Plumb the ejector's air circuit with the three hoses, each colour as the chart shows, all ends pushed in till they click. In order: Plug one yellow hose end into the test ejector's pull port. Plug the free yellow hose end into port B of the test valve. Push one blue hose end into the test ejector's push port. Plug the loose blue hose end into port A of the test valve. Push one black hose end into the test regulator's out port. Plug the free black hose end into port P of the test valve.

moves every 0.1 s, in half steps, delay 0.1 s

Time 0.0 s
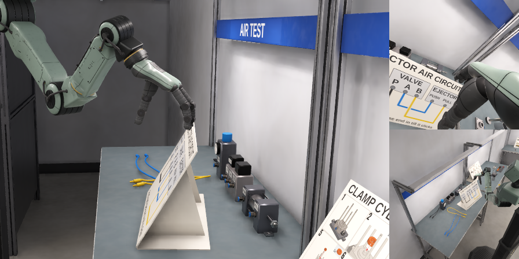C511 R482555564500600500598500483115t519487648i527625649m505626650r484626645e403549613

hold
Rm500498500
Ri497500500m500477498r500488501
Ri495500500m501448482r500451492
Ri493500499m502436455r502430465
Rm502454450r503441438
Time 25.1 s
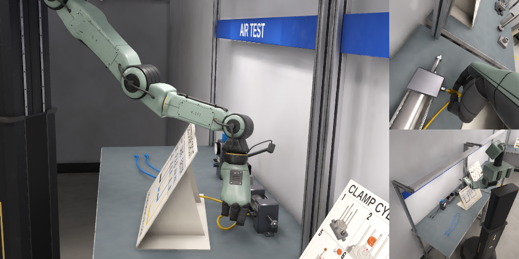C511 R535624570500590543493543410000t522543627i525567631m508554576r486552568e461535614

hold
R508498503
R514498503
R516496505
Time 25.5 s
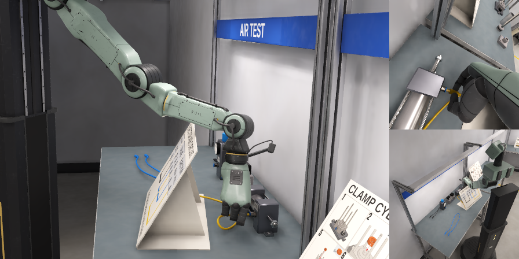C511 R535624570499590543493543410000t522543627i525568631m508554576r486552568e462534614

R517496507
R518496507496500500500
R518496507492500497500
R518496507484498497500
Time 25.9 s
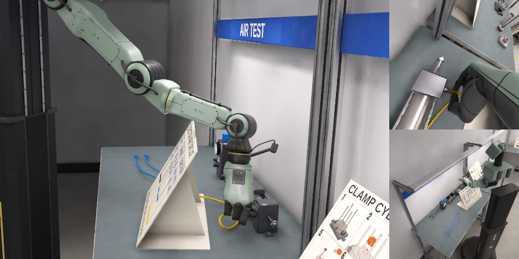C511 R537624571499591542492542410000t521543627i525568631m508554576r486552568e464532614

R518496507478498496500t506519490i505479485
R517496509474498494500
R517496509478498494500
R518496507496500498500t505519489i505479486
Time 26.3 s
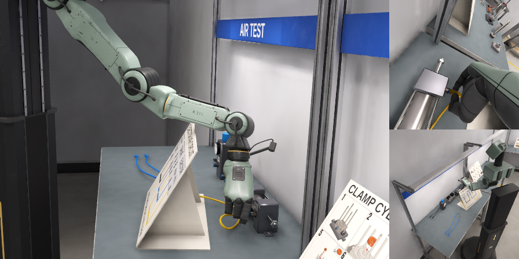C511 R537624570501596529493529405000t520544627i524568631m508554576r486552568e460539620

R520498505516500503500
R520498505524498504500
R518496505524498504500
R514496505518498503500
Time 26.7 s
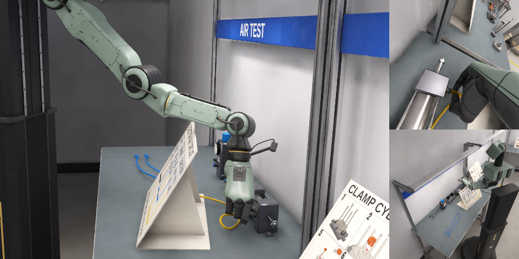C511 R538624571501593536493536407000t519544627i524568631m508554576r486552568e463535617

hold
hold
hold
R504498504
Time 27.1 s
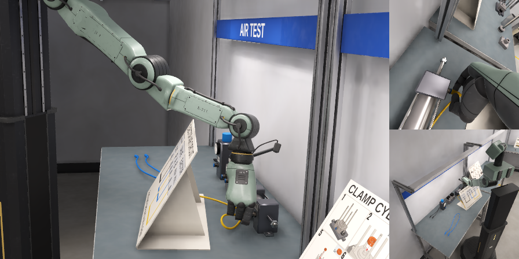C511 R539624571499590543493543410000t519544627i524568631m508554576r486552568e467528613

R498500500
R496500500
R494500500
hold
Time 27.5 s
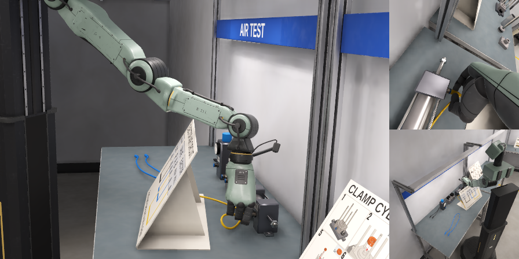C511 R538624571500590543493543410000t520544627i524568631m508554576r486552568e465530613

R494500500
hold
hold
R496500500t503515492i504484490
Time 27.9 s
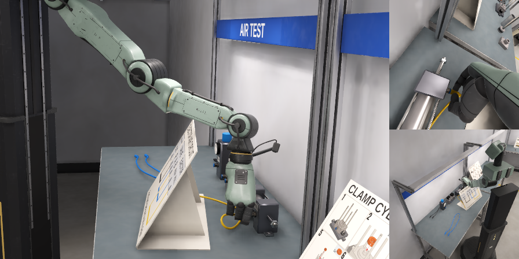C511 R538624571499590543493543410000t521543627i525567631m508554576r486552568e465530614

R498500500t501505497i501494497
R496492498t500499500i500499500
R494480496i500500499
R491468491i500500499
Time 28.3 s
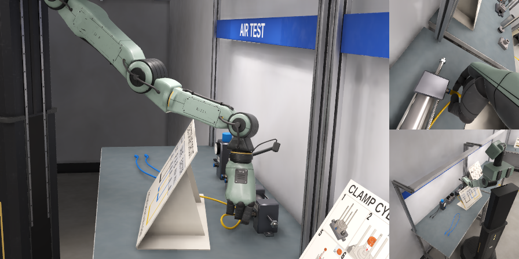C511 R538623570499590543493543410000t521542627i524569632m508554576r486552568e465530613

R487460491t500499500i500499499
R488466493t501497500i500504500m500499503r500499503
R492476495t501493501i499508500m500499507r500498506
R496488496t501492502i499509500m500500507r500499506
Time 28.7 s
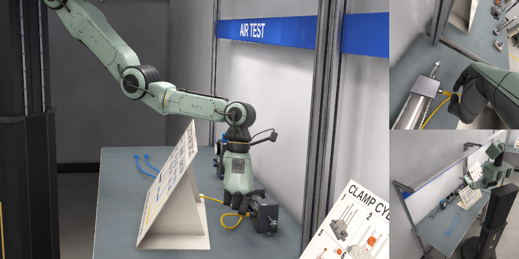C511 R536615569500591542493542410002t521540627i524571631m508554578r487551569e461536615

Rt501495501m500500507r500499506
Rm500499506r500499505
Rm500499505r500498505
Rm500499504
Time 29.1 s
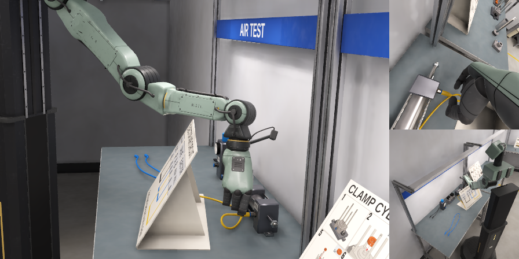C511 R535615568499590543493543410012t522534629i523578631m508553587r487550577e460536614

Rm500500502
hold
hold
R497494514500492500500
R492488529498484502500
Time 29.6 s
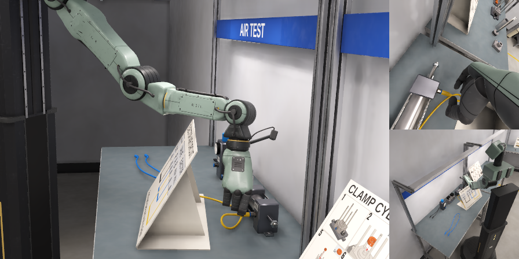C511 R535614568499590543494543410012t522534628i523578631m508552589r487548579e460536614

R489486545498478502500
R486486557498472502500
R485488565496466504500
R483490571496464504500
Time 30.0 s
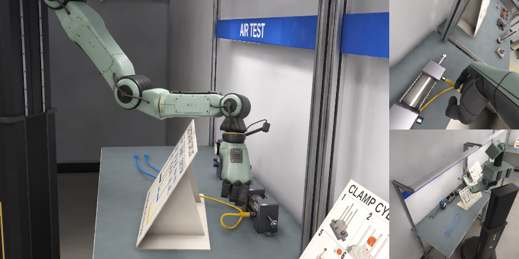C511 R532611579490591539510540409012t522534629i523578631m508552589r487548579e455544621

R482494573498464502500
R482496573498464502500
R482496575498466504500
R482496575498466502500
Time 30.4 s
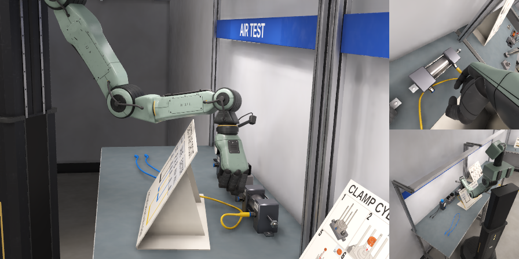C511 R528610595479592532534537414012t522534629i523578631m508552589r487548579e447553631

R480498573496464502500
R480500573496466502500
R483498569498468502500
R485498561498470502500
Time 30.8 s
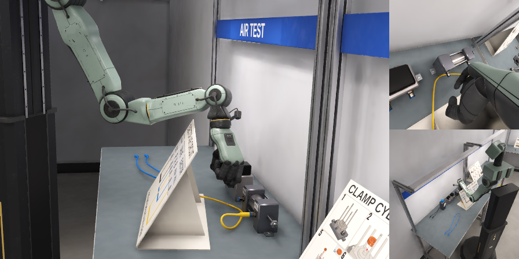C511 R523609611471593521555535424012t522534629i523578631m508552589r487548579e439559640

R488500547500478500500
R489502533500486500500
R495500518500492500500
hold
